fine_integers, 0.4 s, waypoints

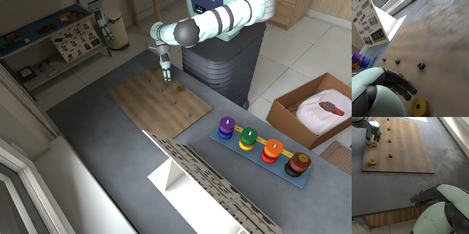R 423 -367 901, -45 -3 -89, 64 69 -34, 81, tips 13 -10 103, 18 89 104, 3 90 105. L 384 -27 769, 0 0 -100, -50 -87 0, 39, tips 13 -14 104, 20 -65 106, 5 -65 105. Base. Camera 873 617 1500, -38 -47 -80, -72 70 -7
42305,-36717,90083,-10584,-24938,2872,8060,1260,-1038,10329,1780,8903,10426,341,8966,10527,38355,-2672,76914,30338,-8092,26,3856,1278,-1375,10423,2002,-6485,10555,541,-6497,10498,0,0,0

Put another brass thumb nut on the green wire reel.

42301,-36716,90096,-10587,-24938,2879,8060,1258,-1031,10331,1784,8896,10429,337,8960,10529,38371,-2679,76252,30342,-8099,11,3751,1346,-1407,10424,2002,-6333,10554,539,-6395,10500,-2,1,1
